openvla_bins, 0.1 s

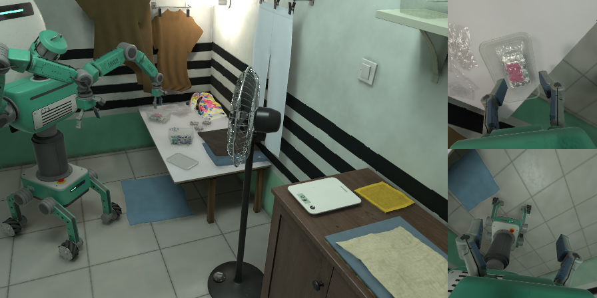R -635 -121 1773, -5 87 49, -40 43 -81, 116. L -486 -320 2774, -4 87 49, -38 44 -81, 60. Base. Camera 1232, 5 -87 -49

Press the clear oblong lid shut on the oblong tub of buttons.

128 128 128 128 128 128 255 134 136 113 128 130 129 209 128 128 128
